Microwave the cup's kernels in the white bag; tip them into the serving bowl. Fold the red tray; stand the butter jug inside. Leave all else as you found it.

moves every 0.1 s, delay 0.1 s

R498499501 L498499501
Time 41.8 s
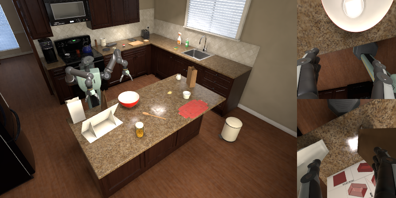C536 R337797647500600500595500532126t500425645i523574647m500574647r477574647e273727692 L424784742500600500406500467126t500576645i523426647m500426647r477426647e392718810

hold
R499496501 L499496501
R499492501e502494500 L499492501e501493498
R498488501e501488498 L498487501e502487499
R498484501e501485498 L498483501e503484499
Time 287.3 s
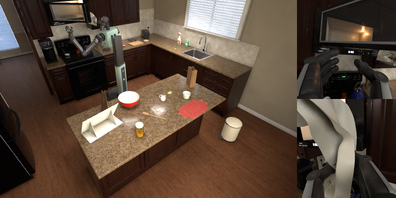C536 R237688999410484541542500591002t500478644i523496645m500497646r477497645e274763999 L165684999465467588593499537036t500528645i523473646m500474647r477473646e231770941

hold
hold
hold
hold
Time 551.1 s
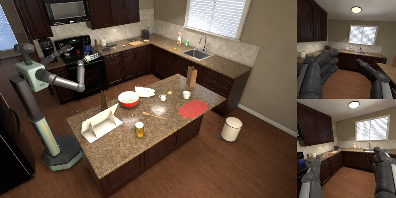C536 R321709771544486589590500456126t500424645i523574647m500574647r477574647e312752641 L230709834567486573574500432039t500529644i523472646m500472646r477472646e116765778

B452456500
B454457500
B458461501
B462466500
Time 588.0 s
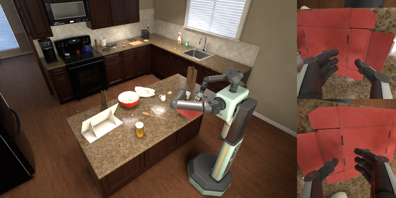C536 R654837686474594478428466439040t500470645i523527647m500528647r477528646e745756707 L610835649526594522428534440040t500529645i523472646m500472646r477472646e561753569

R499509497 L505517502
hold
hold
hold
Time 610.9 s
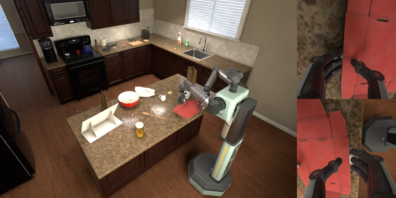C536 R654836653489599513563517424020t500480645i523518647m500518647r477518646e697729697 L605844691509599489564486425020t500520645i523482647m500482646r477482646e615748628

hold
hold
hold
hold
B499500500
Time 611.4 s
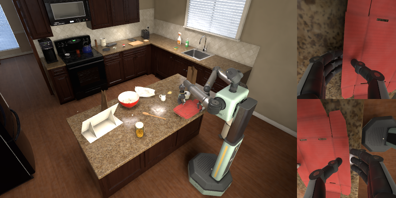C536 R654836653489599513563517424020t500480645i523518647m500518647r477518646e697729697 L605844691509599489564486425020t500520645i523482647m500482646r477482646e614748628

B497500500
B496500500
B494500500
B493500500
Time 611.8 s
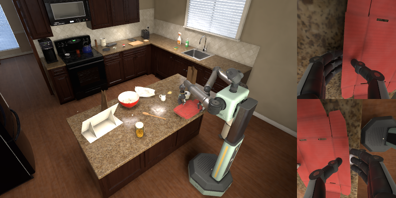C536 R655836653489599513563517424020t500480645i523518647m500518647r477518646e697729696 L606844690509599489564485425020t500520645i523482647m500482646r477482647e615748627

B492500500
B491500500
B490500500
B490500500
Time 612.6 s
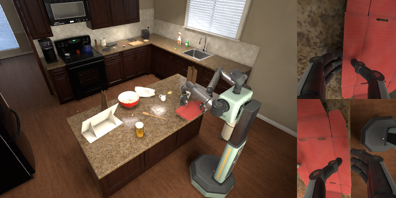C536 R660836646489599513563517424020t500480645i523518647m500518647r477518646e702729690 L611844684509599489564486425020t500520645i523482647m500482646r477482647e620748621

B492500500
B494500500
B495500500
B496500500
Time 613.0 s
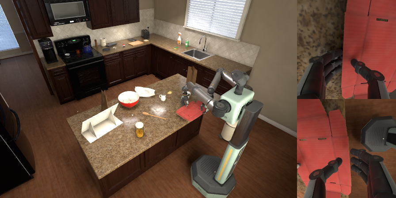C536 R662836643489598513563517424020t500480645i523518647m500518647r477518646e704729687 L613844681509599489564486425020t500520645i523482647m500482646r477482647e622748619

hold
hold
B499500500
hold
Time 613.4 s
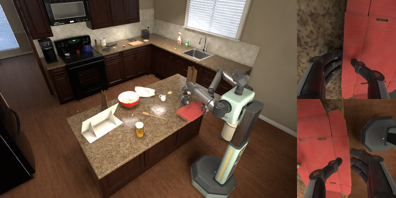C536 R663836643489599513563517424020t500480645i523518647m500518647r477518646e705729686 L614844680509599489564486425020t500520645i523482647m500482646r477482647e623748618

hold
hold
hold
R501501499503500502500 L500492491504500498500t500501500i500499500m500499500r500499500
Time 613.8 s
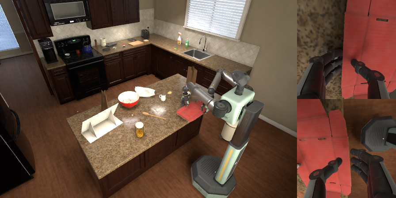C536 R663836643489599513563517424020t500480645i523518647m500518647r477518646e705729686 L614844680509599489564486425020t500520645i523482647m500482646r477482647e623748618

R502503498505500504500 L500483486508500495500t500505500i500495500m500495500r500495500
R502504496507500505500 L498476485511501494500t500508500i500492500m500492500r500492500e441489463
R502505496508500506500 L503481477512500493500t500510500i500490500m500490500r500489500e440505454
R504505497508501507500e480501487 L508485469512499491500t500512500i500489500m500489500r500489500e440514445
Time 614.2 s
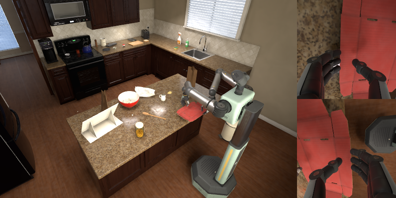C536 R663838643484597519562525425020t500480645i523518647m500518647r477518646e702730684 L614839677514599498563490423027t500523645i523478647m500478646r477478647e604743607

R504506498509501507500e472496478 L511490467513499491500t500510500i500491500m500490500r500490500
R504507498510500508500e465494470 L514493468516498492500i500494500m500494500r500494500
R504508498510500508500e461496463 L515496471518496494500m500497500
R503509498510500508500e459503457 L515500475518495497500
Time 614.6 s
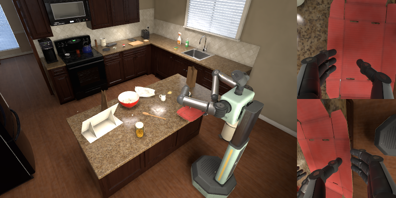C536 R665841642473590534557543430020t500480645i523518647m500518647r477518646e689729675 L619834662526594523564501423050t500535645i523467647m500467647r477466647e580749582

R503511499510500508500 L514507481516495498500
R503512499510500508500 L512517486513495498500
R502509499508500507500 L509519491509497499500
R501504499 L505510496
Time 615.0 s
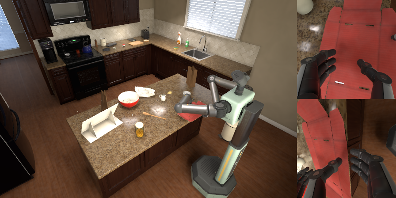C536 R665846642463580546551560438020t500480645i523518647m500518647r477518646e671735655 L623839655525586545570516430052t500536645i523466647m500466647r477466647e571758561

hold
L502499500500500500500
hold
L501499499
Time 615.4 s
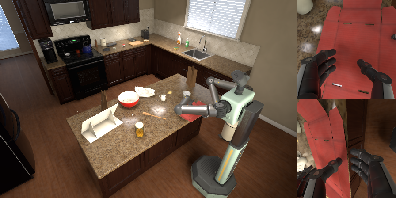C536 R665847642461579548550562439020t500480645i523518647m500518647r477518646e668738650 L624840655525585547570517431052t500536645i523466647m500466647r477466647e571761558

hold
L501500500
R503500500 L502500502
L502500503
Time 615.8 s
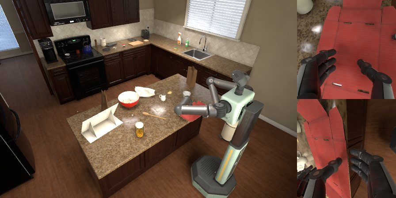C536 R665846642461579548550562439020t500480645i523518647m500518647r477518646e668738649 L624840655525585547570517431052t500536645i523466647m500466647r477466647e571761558

hold
hold
hold
L502504499
L503508499
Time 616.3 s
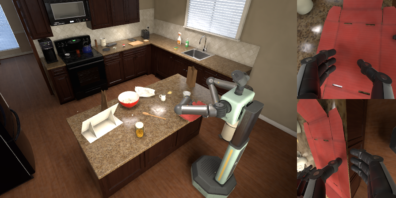C536 R665847642461579548550562439020t500480645i523518647m500518647r477518646e668738649 L624840655525585547570517431052t500536645i523466647m500466647r477466647e571761559

L502506499
L501501500
hold
hold
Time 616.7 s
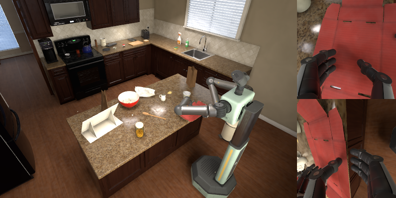C536 R665847642461579548550562439020t500480645i523518647m500518647r477518646e668738649 L624843655525585547570517431052t500536645i523466647m500466647r477466647e572763559

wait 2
L502502500
L502505500
L501507500
L501508499
hold
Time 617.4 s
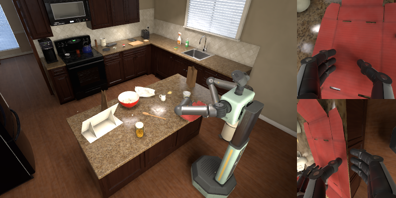C536 R665847642461579548550562439020t500480645i523518647m500518647r477518646e668738649 L624844655526585547570517431051t500535644i523466647m500466647r477466647e572763559

Lt500502501
L500507500
R501499500
R500499501 L500508500t500503502
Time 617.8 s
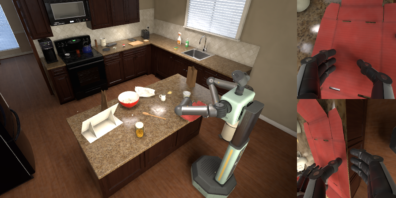C536 R665847642461579548550562439020t500480645i523518647m500518647r477518646e668738650 L624844655526585546570516431051t500535644i523466647m500466647r477466646e572763559

R498500504e503496505 L500509500
R495501508499500501500e506494510 L501511499
R494500510e509494515 L501513499
R494498510 L501515500t500503502
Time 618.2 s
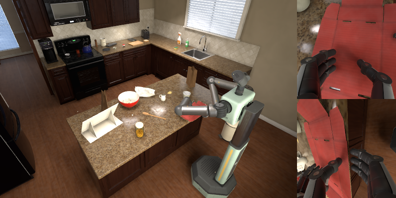C536 R664847643461579548550562439020t500480645i523518647m500518647r477518646e669737652 L624844655527585546570516431051t500535645i523466647m500466647r477466646e572763559

R496495508496500496500
R498492506491501492500 Lt500504502
R498491507488501490500
R496491508486500489500
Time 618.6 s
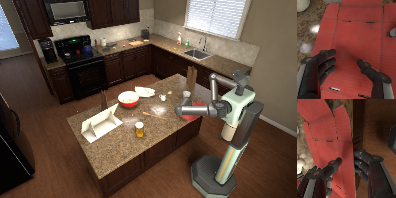C536 R662845646466584543552555435021t500480645i523519647m500519647r477519647e679730664 L624844655527584546570516430051t500535645i523466647m500466647r477466646e572764559

R494490509485499488500 Lt500505502
R493489510485499489500i500497499r500497499 Lr500499501
R492489511487500491500m500496499r500496499
R490489511490500492500r500495499
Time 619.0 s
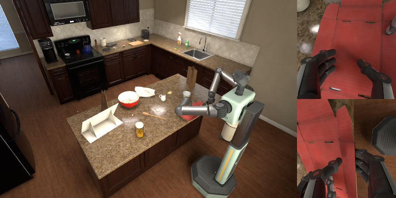C536 R660842649481595524560531426023t500480645i523521647m500521648r477521647e698723680 L624844655527585546570515431051t500535645i523466647m500466647r477466646e572764559

R490489512494500495500i500495498m500495498r500494498 L501516498t500506502
R489490513497500498500i500494498m500494498r500493498e509491502
R488493514498500499500i500494498m500493498r500493498e506492501 Lt500507502r500500501
R488495515i500494498r500493498
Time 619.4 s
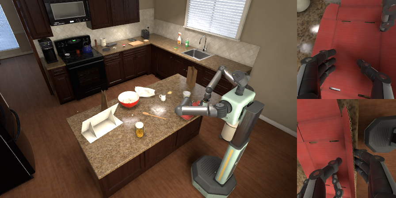C536 R657838653488598514562518424022t500480645i523520647m500520647r477521647e705720683 L624844655527584546570516431051t500534645i523466647m500466647r477465646e572764559

R489498515m500494498r500493498 Lt500508502
R490501514m500494498r500493498
R491502513i500495499r500493498
R491503513 Lt500508502
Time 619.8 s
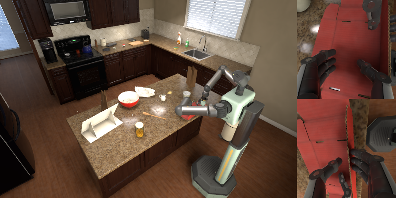C536 R653837657489599512563516424021t500480645i523519646m500519647r477520647e706719684 L624844656527584547571516431051t500535645i523466647m500466647r477466647e572764559

R490505512m500493498r500491498 L502516497t500509501
R491506511i500494499m500492498r500490498
Rm500491498r500488497 L504517496t500510501
Ri500493499 Lt500511501
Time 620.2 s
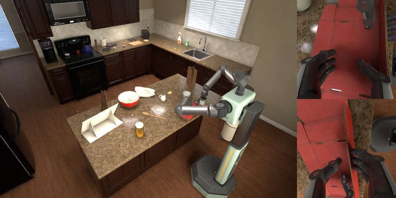C536 R652837660490599511563515424023t500480645i523519646m500521646r477522647e706720684 L623844656526585546571516431050t500534645i523466647m500466647r477465647e572763560

R497502503m500490498r500487497 L504518496
R501499498r500486497 Lt500512500
R506499492m500490498r500486497 Lr500501500
R510497487 Lt500513501
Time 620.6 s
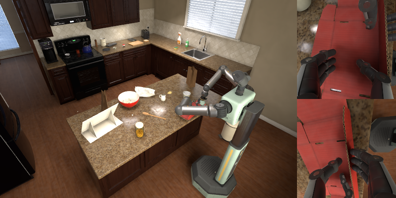C536 R652837659490599512563516424020t500480645i523516646m500517646r477519647e707720684 L623844656526585546571516431050t500534645i523466647m500466647r477465647e572764560

R514489483i500501500 L504517495
R514480484i500504501m500498500r500495499e503483495
R507475493499501499500m500504501r500497499e507480496 Lt500513502
R500476502498500498500i500503501m500507502r500501500e510484498
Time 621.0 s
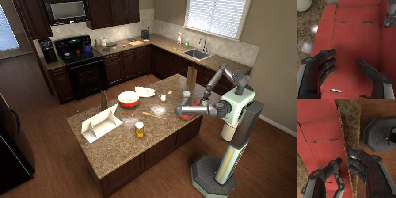C536 R657833652488598513562517424013t500480645i523514646m500510645r477510645e707716683 L623844656526584547571516431051t500534644i523466647m500466647r477465646e572764559

R499486504498500498500r500507501e507491500 Lt500514502r500501501
Rr500508502
Ri500501500m500502500
Rr500504501
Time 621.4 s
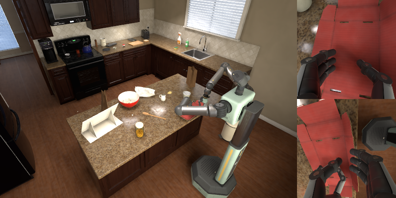C536 R657826653491599511562514423019t500480645i523517647m500517647r477514646e710711682 L624844656526584547571517431051t500534644i523466647m500466647r477465646e572764559

hold
Rr500501500
R500500502 Lt500515503
R500501503
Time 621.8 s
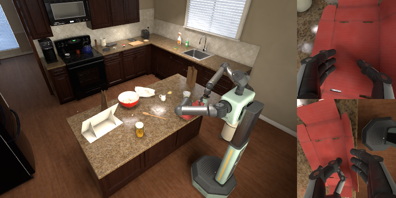C536 R657826653491599511562514423020t500480645i523518647m500518647r477518647e710711682 L624844656526584547571517431050t500534644i523466647m500466647r477465647e572764559

hold
hold
Lr500502500
hold
R498500504496499502500t500497500i500503500m500503500r500503500 L499508496498499502500t500501501i500504500m500503500r500504500
